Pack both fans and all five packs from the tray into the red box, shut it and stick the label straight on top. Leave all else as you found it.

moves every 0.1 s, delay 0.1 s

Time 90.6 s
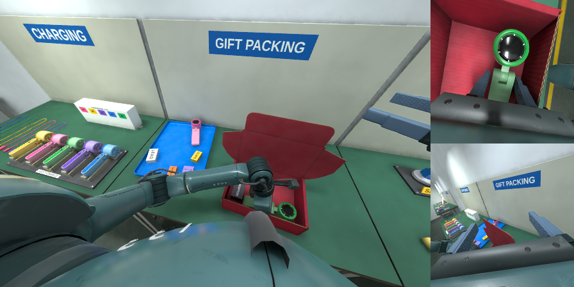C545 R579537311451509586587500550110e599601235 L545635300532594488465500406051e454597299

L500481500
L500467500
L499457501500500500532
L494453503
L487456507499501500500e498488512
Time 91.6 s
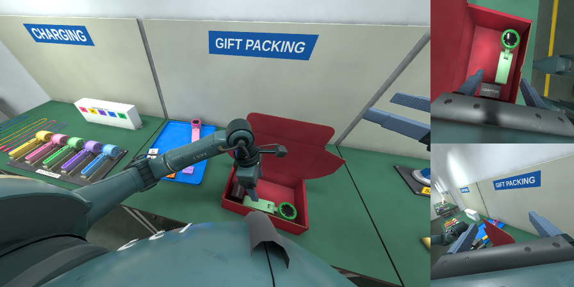C545 R579537311450509586587500550110e599601235 L527608310537592486465500406083e437590307

L453500526498501496500e454498492
L454500528498501496500
L455501529498501496500
L457501532499501496500
L459501535499501496500
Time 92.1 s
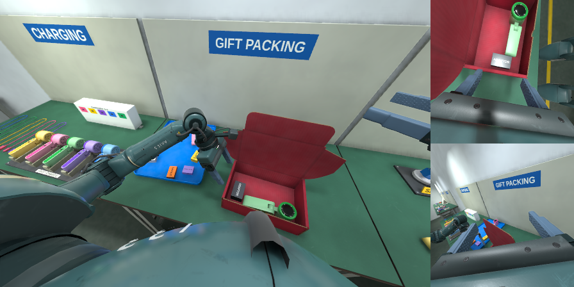C545 R579537311450509586587500550110e599600235 L504608323543588482463500407083e418587304

L461501537498501497500
L464502539498500497500
L466502542499500496500
L467502543499501496500
L468502543499501496500
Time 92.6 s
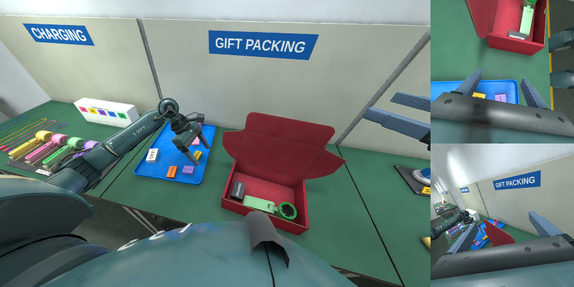C545 R579537311451509586587500550110e599600235 L484608344550584479462500408083e407582302

L471505542499501497500
L477514537499501497500
L485522528499500498500
L494524515
L502520504500500500500
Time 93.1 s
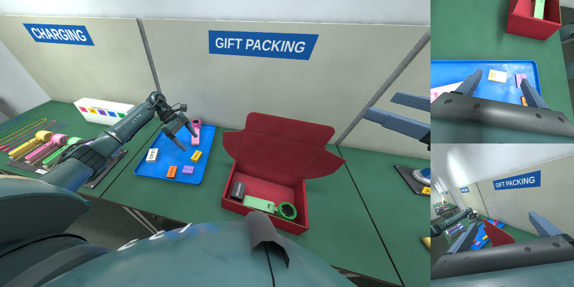C545 R579537311451509586587500550110e599600235 L470613364555580476460500408083e411578308

L504512499
hold
hold
hold
L502505499500500500497
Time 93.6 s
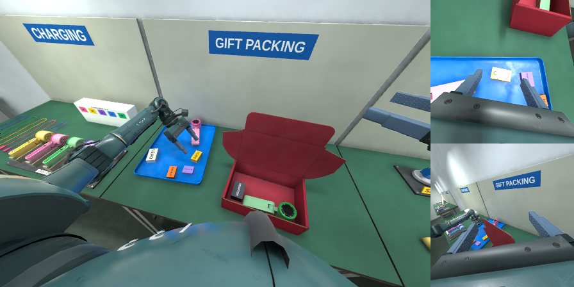C545 R579537311451509586587500550110e599600235 L471619365555580476460500408083e413579308

L504512497500500500496
L508520495500499500500e505511494
L510526494501499500497
L510527495
L508525496500500500497
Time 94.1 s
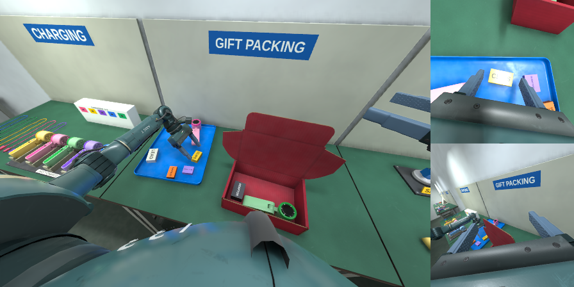C545 R579537311451509586587500550110e599600235 L474628363555580477461500408076e415583306

L506519498
L504512498500500500497
L502506499
hold
L500500500500500500497
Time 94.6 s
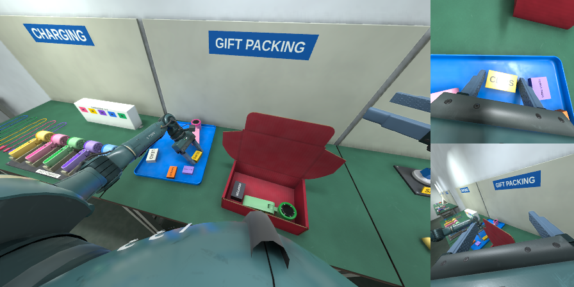C545 R579537311451509586587500550110e599601235 L476636362555580477461500408070e418586305

hold
L500500501500500500497
hold
L500500500500500500497
hold
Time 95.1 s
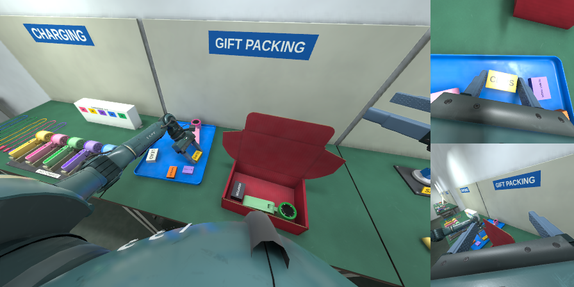C545 R579537311451509586587500550110e599601235 L476636362555580476461500408061e418586305

L500500500500500500497
hold
L500500500500500500497
hold
hold
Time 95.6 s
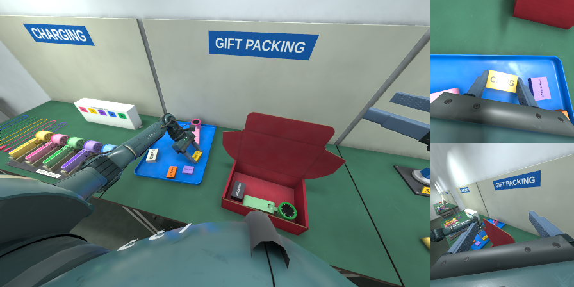C545 R579537311451509586587500550110e599601235 L476636362555580476461500408057e418586305

hold
L497493501
L495484503
L491470505
L489461504500499500500
L492456499500495500500
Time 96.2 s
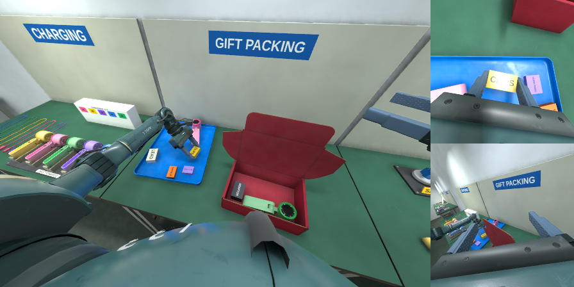C545 R579537311451509586587500550110e599601235 L474627363555580477461500408057e416583306

L498459491500491500500
L507471482500487500500e479503484
L514482476500483500500e480509479
L519492473499482500500
L520496472499482499500
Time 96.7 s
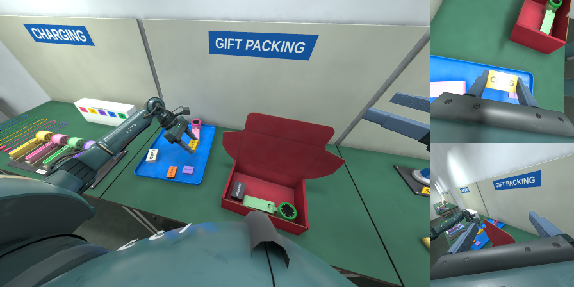C545 R579537311450509586587500550110e599601235 L476611355558581490483501402057e405582300

L521497472499482499500
L521497472500481500500
L521497473500482500500
L521497474499482500500
L522498477499482499500
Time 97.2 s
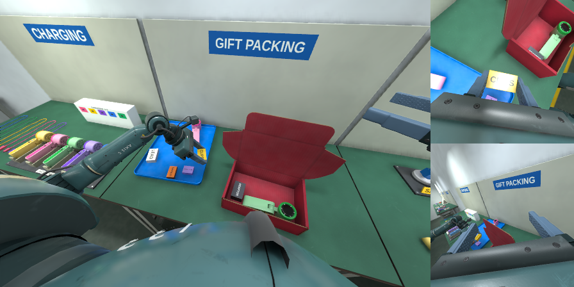C545 R579537311451509586587500550110e599601235 L487609340559580510516501401057e398586291

L524498480499482499500
L525498483499482500500
L526498486500481500500
L526499489500481500500
L527499492500482500500
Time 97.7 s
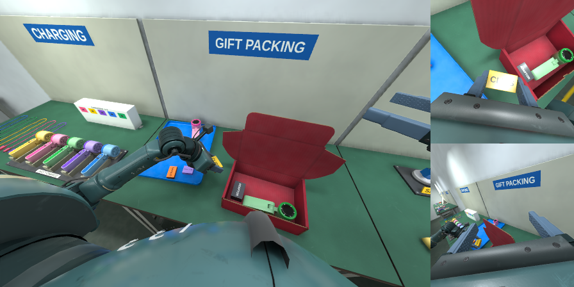C545 R579537311451509586587500550110e599601235 L500609331552580529548500413057e406594289

L530499496500482500500
L531499499500481500500
L532500501499481500500e546507511
L533500504499482500500e542497519
L534500505500482500500e539486526
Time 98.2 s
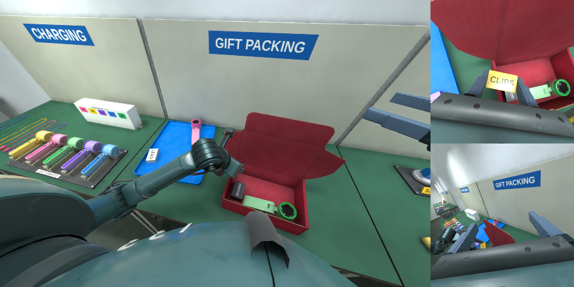C545 R579537311451509586587500550110e599600235 L517608330540580545575500434057e429602292

L534500505500482501500e537476532
L533501505500482500500e537472531
L531503505500483500500e537474524
L522508503500488500500e527482514
L512510501500493500500e513488508
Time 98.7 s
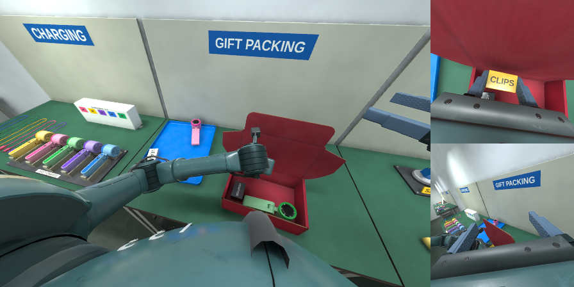C545 R579537311451509586587500550110e599601235 L534609332523580556592501462057e449590307

L504508501e504494504
hold
hold
hold
L499506502499500499500e496496503
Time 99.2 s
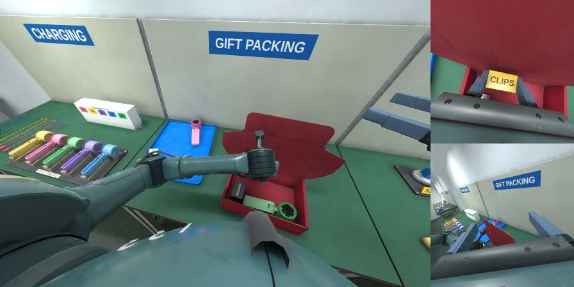C545 R579537311451509586587500550110e599601235 L536612333520580557594501465057e453587309

L498513505e492492507
L498523504e492491508
L499531501e494491508
L500535499e497491507
L500534500e500491506
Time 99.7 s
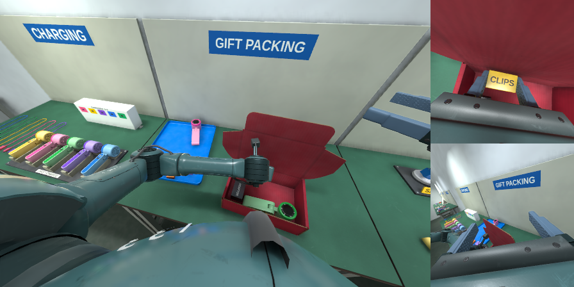C545 R579537311451509586587500550110e599600235 L535623334521580556594500465057e450584312

L499528500e501492505
L499522499e502493504
L500515499e503494503
L500510500500500500511e503496502
L500505500e501498501
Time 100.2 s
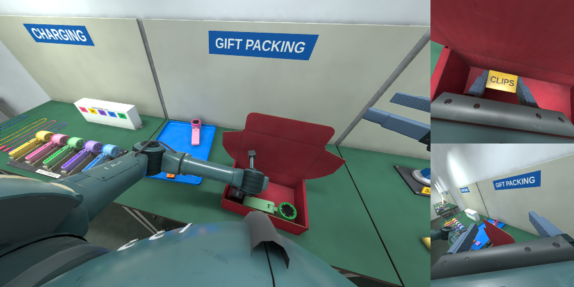C545 R579537311451509586587500550110e599601235 L535636334521580556594500466060e451580314

hold
L500501500
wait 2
L500492500
L500482500
L500467501
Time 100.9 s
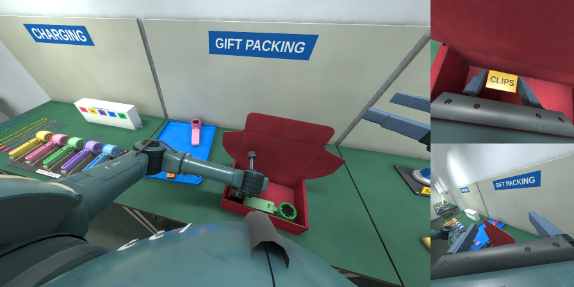C545 R579537311451509586587500550110e599601235 L535635334521580556594500465068e451579315

L499456500
L495451498
L487454495499499501500
L472469489499497501500
L458484483499496500500e469493503
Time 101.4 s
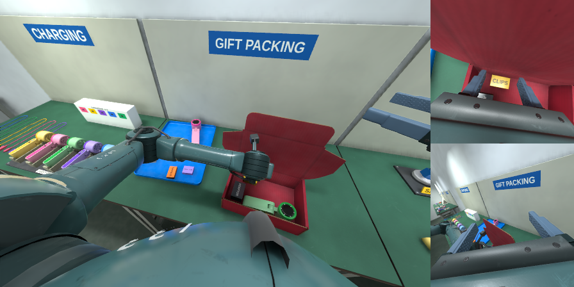C545 R579537311451509586587500550110e599601235 L533613333521580556594499466068e449571319

L450495479499495500500e462496501
L447499479499495501500e461489501
L446501480498495501500e459489498
L446500484498494501500e455492494
L447501496498494501500
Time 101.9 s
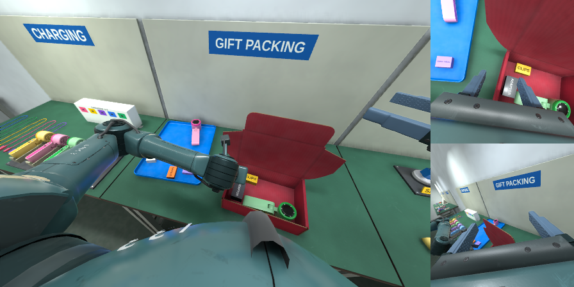C545 R579537311450509586587500550110e599601235 L507608323516581556596499473068e429566320

L450501510498494501500
L462501529498494501500
L475501545498494501500
L483500553499495500500
L486499555499495500500e488486497
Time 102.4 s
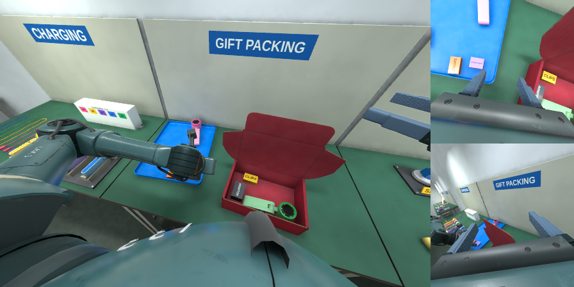C545 R579537311451509586587500550110e599601235 L485608332509583555599500484068e407560313

L487499554499495500500
L488499555499495500500
L488499555499495501500
L489498554499496501500
L489499554499496500500
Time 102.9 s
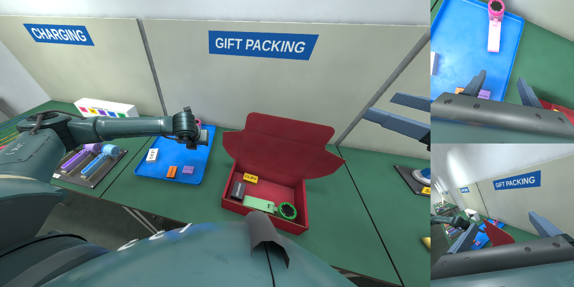C545 R579537311451509586587500550110e599600235 L477608364503585553600500494068e405555314

L489499554500495500500
L489500555500495500500e520495512
L490502553499496500500
L491511547499496500500
L493520539500497501500
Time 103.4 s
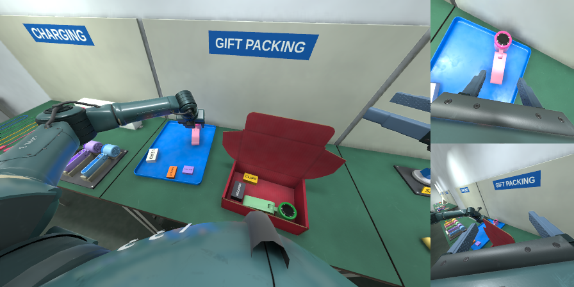C545 R579537311451509586587500550110e599600235 L472607391500586551600499501068e412554318

L496523525
L500520511
L501512502
hold
L500501500
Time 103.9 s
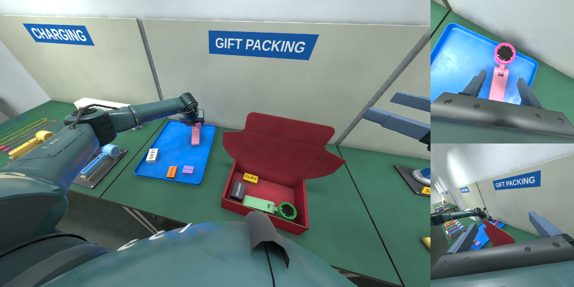C545 R579537311451509586587500550110e599600235 L470616402498586551600500504068e421558320

hold
L500501500500500500497
L500505501500499500500
L500511502500499500497
L500520504500499499500
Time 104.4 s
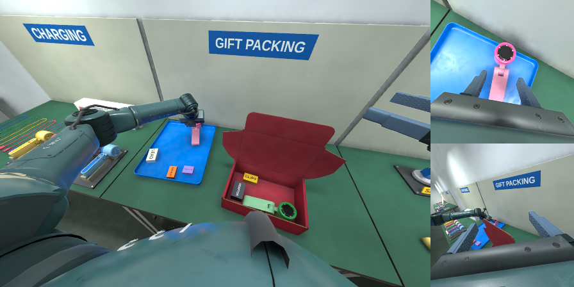C545 R579537311451509586587500550110e599600235 L470617403497586551600500505065e421558321

L500526506500499499497
L500528507
L500524506500500500497
L499518504
L500512503
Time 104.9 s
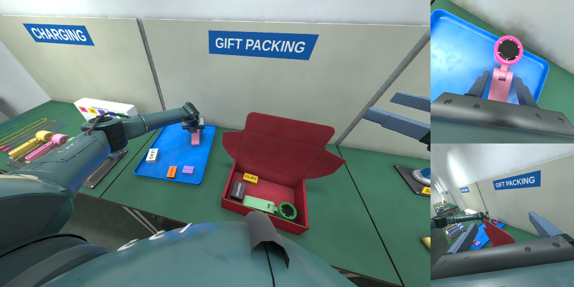C545 R579537311451509586587500550110e599600235 L470630406497586551600500506056e427564320

L500506502
hold
hold
L500500500500500500497
hold
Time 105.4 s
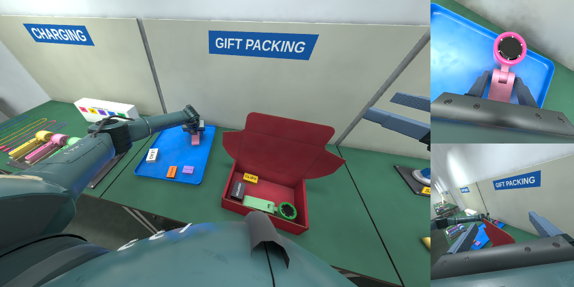C545 R579537311451509586587500550110e599600235 L470633407497586551600500506053e429565320

L500500500500500500497
hold
L500500500500500500497
hold
L500500500500500500497
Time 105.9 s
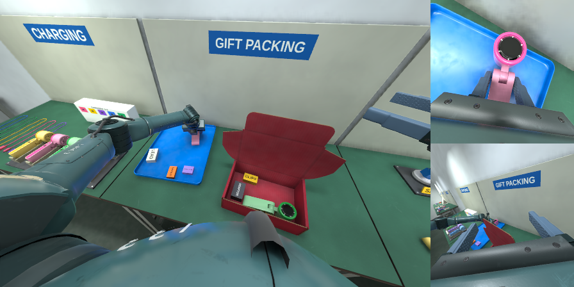C545 R579537311451509586587500550110e599600235 L470633407497586551600500506047e429565320

hold
L500500500500500500497
hold
L500500500500500500497
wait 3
L500492498
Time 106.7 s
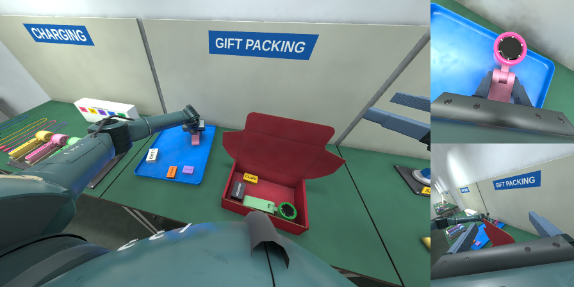C545 R579537311451509586587500550110e599600235 L470633406498586551600500506040e429565320

L500483496
L500468492
L500459487
L502456481500503500500
L503460474500506500500
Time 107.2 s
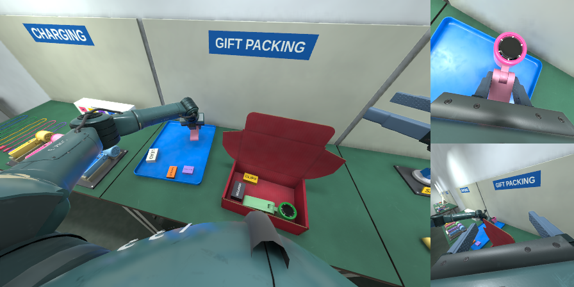C545 R579537311451509586587500550110e599600235 L470619402498586551600500505040e422560320

L504471464500511500500
L505482455500515500500e466488487
L506492451500518500500
L507497451500519500500
L507500451500519500500
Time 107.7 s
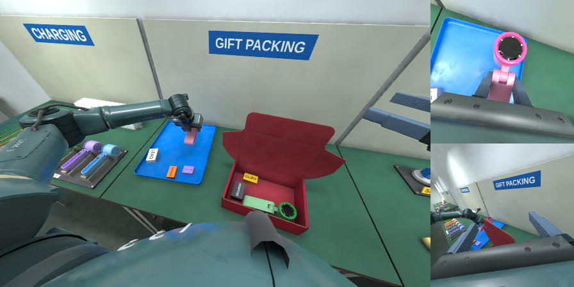C545 R579537311450509586587500550110e599600235 L473608381510586551598500481040e405554315

L506500450499519500500
L506499450499519500500
L507499451500519499500
L507500450500519499500
L506500450500519500500
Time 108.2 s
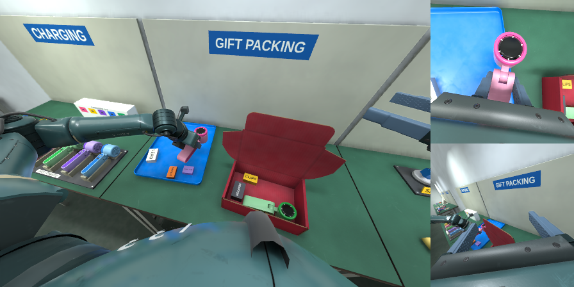C545 R579537311450509586587500550110e599601235 L476608355527586544586500448040e393553306

L507499453500518500500e487494488
L509500455499518500500
L513499459499519500500
L518499463500519499500
L523499468500518499500
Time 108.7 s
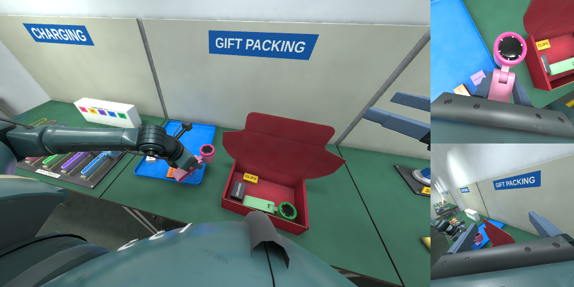C545 R579537311451509586587500550110e599600235 L482608329541586531560500420040e387551300

L527499473500518500500
L533499479500518500500
L537498484500518500500e528504524
L541498490500518500500e534502527
L545498494500518500500e539503527
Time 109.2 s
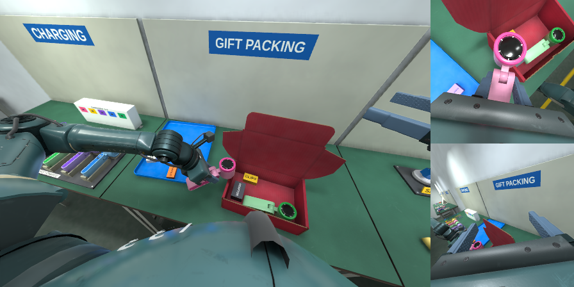C545 R579537311451509586587500550110e599601235 L498608319548586518534500406040e395554308

L547498495500518500500e542503525
L548497496500519499500e544501522
L548498497500519499500
L548498497500518499500
L548497497500518499500
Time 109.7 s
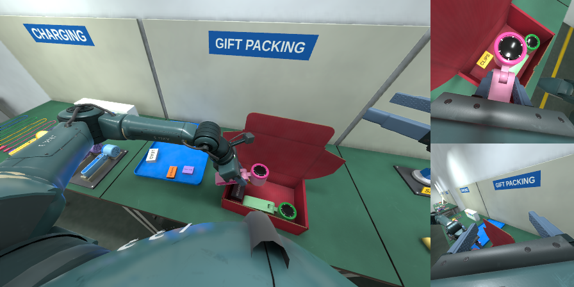C545 R579537311451509586587500550110e599601235 L527607316552586498496500400040e424556322

L548497497501518500500
L547499497501518500500
L544501497500517499500
L530506498500511499500
L515509499500506499500
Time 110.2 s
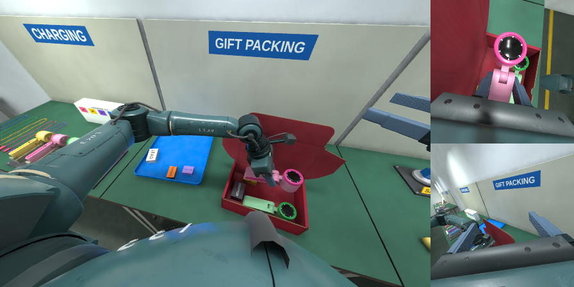C545 R579537311451509586587500550110e598601235 L548607315549586483468500405040e445557324

L504507499
hold
hold
hold
L502506500501500500500
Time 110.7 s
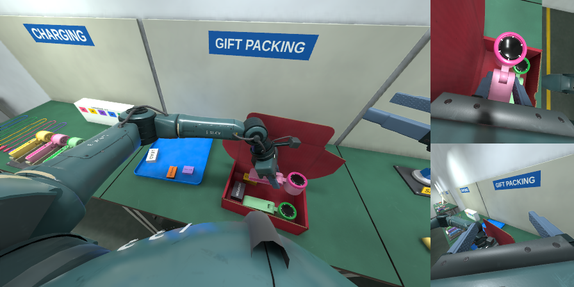C545 R579537311451509586587500550110e599601235 L551610315549585482465500406040e449559323

L504513500
L503523499
L501530500
L500534499
L500533500
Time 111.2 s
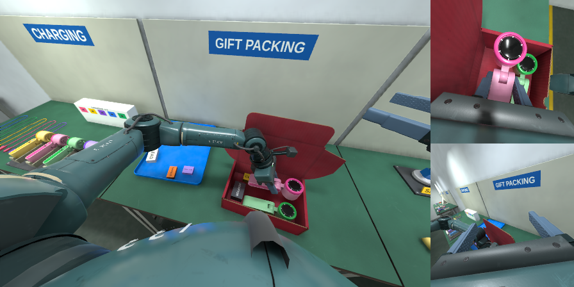C545 R579537311451509586587500550110e599601235 L552621314548586482465500406040e451563322

L500527500
L500520500500499500500
L500515500
L500510500500500500511
L500505500
